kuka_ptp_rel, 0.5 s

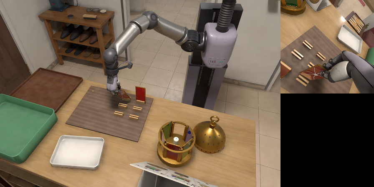R joints 164 52 -17 70 -35 -65 -13, 410 -512 140, -39 19 -90, 88 -21 -43, 0, tips 12 32 104, 20 41 105, 5 45 105, -8 36 47. Torso joints 713. Base. Camera 1156 -276 893, -70 -12 -71, -14 99 -3

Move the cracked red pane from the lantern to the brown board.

PTP_REL {A1 0.63, A2 -5.17, A3 -7.04, A4 4.81, A5 5.49, A6 6.08, A7 0.77}
SET_torso({t1 -1.0})
